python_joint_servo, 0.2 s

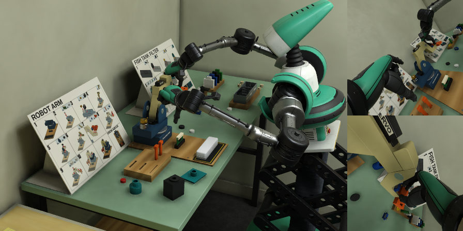R joints 124 -2 -94 73 66 -100 62, 583 57 173, 1 -42 -91, 100 0 1, 19, tips 16 31 124, 23 65 125, 7 64 125, -10 43 56, -22 42 51. L joints 127 112 -92 109 139 -57 -50, 457 410 233, 44 -37 -82, -62 53 -58, 72, tips 15 12 123, 15 -106 123, 6 -44 74, -10 -40 66, -21 -39 60. Torso joints 144. Base. Camera -161 1858 910, 35 -84 -41, -92 -39 2
right.servo_j([2.159, -0.033, -1.646, 1.269, 1.148, -1.743, 1.074])
right.gripper.move(0.019)
right.move_thumb(0.016, 0.031, 0.124)
right.move_index(0.023, 0.065, 0.125)
right.move_middle(0.007, 0.064, 0.125)
right.move_ring(-0.010, 0.043, 0.056)
right.move_little(-0.022, 0.042, 0.051)
left.servo_j([2.220, 1.948, -1.600, 1.899, 2.431, -0.998, -0.867])
left.gripper.move(0.072)
left.move_thumb(0.015, 0.012, 0.123)
left.move_index(0.015, -0.106, 0.123)
left.move_middle(0.006, -0.044, 0.074)
left.move_ring(-0.010, -0.040, 0.066)
left.move_little(-0.021, -0.039, 0.060)
torso.move(0.144)
base.move(0.000, 0.000, 0.000)

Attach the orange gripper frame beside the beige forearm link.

right.servo_j([2.159, -0.034, -1.646, 1.266, 1.148, -1.743, 1.073])
right.gripper.move(0.004)
right.move_thumb(0.016, 0.037, 0.123)
right.move_index(0.023, 0.062, 0.125)
right.move_middle(0.006, 0.061, 0.124)
right.move_little(-0.021, 0.041, 0.051)
left.servo_j([2.220, 1.947, -1.599, 1.898, 2.430, -0.998, -0.866])
left.move_thumb(0.015, 0.011, 0.123)
left.move_middle(0.006, -0.043, 0.075)
left.move_little(-0.021, -0.039, 0.059)
